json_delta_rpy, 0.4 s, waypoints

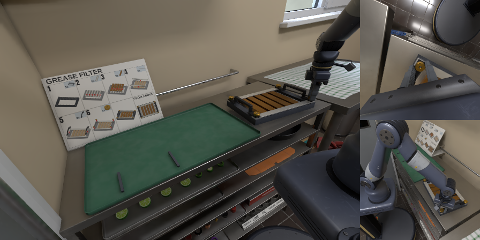R 463 -216 54, 0 0 -100, -82 57 0, 29. Base. Camera -127 449 417, 85 -9 -52, -17 -98 -10

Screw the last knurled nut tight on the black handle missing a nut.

{"arm": {"position": {"x": -0.7, "y": 0.0, "z": 0.1}, "rotation": {"roll": 0.0, "pitch": 0.0, "yaw": 51.7}}, "base": {"forward": 0.0, "left": -0.1, "turn_left": 0.0}}
